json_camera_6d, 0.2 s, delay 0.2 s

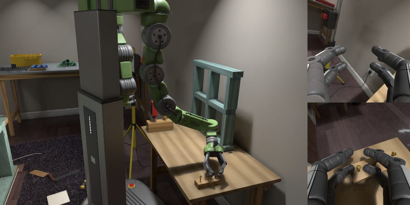R 299 341 1143, -3 82 -57, -100 -2 3, 18, tips 19 -17 146, 18 17 146, -18 16 146, -18 -17 146. L -176 -27 1770, 42 -22 88, 87 -19 -46, 46, tips 18 31 147, 18 -31 146, -18 -31 146, -18 31 147. Base. Camera 743, 1 -95 -31
{"right": {"position": [0.299, 0.341, 1.143], "rotation": [-0.013, -0.570, -0.821, -0.999, -0.018, 0.028], "gripper": 0.018, "thumb": [0.019, -0.017, 0.146], "index": [0.018, 0.017, 0.146], "middle": [-0.018, 0.016, 0.146], "ring": [-0.018, -0.017, 0.146]}, "left": {"position": [-0.176, -0.027, 1.770], "rotation": [-0.267, -0.957, -0.116, 0.866, -0.185, -0.465], "gripper": 0.046, "thumb": [0.018, 0.031, 0.147], "index": [0.018, -0.031, 0.146], "middle": [-0.018, -0.031, 0.146], "ring": [-0.018, 0.031, 0.147]}, "base": [0.000, 0.000, 0.000]}

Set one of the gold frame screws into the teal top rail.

{"right": {"position": [0.300, 0.341, 1.143], "rotation": [-0.013, -0.570, -0.822, -0.999, -0.017, 0.028], "gripper": 0.005, "thumb": [0.019, -0.009, 0.146], "index": [0.018, 0.011, 0.146], "middle": [-0.018, 0.009, 0.146], "ring": [-0.018, -0.009, 0.146]}, "left": {"position": [-0.176, -0.027, 1.770], "rotation": [-0.267, -0.957, -0.116, 0.866, -0.185, -0.465], "gripper": 0.046, "thumb": [0.018, 0.031, 0.147], "index": [0.018, -0.031, 0.146], "middle": [-0.018, -0.031, 0.146], "ring": [-0.018, 0.031, 0.147]}, "base": [0.000, 0.000, 0.000]}
